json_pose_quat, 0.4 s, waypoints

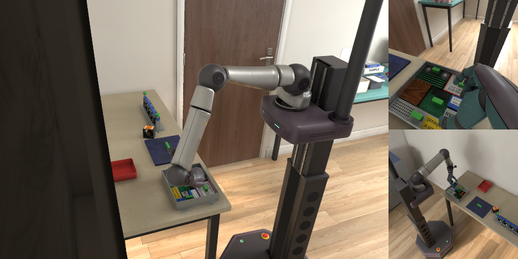R 475 8 952, 12 -59 -80, -98 -21 0, 46, tips 15 5 124, 15 88 125, 7 44 74, -10 41 66, -21 39 59. Base. Camera 763 1017 1801, -25 -83 -50, -96 27 3
{"arm": {"position": [0.475, 0.008, 0.952], "rotation": [0.200, 0.738, -0.597, 0.244], "gripper": 0.046, "thumb": [0.015, 0.005, 0.124], "index": [0.015, 0.088, 0.125], "middle": [0.007, 0.044, 0.074], "ring": [-0.010, 0.041, 0.066], "little": [-0.021, 0.039, 0.059]}, "base": [0.000, 0.000, 0.000]}

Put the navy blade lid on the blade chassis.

{"arm": {"position": [0.466, -0.126, 0.973], "rotation": [0.136, 0.863, -0.398, 0.278], "gripper": 0.045, "thumb": [0.014, 0.006, 0.124], "index": [0.015, 0.089, 0.125], "ring": [-0.010, 0.040, 0.065], "little": [-0.021, 0.040, 0.059]}}
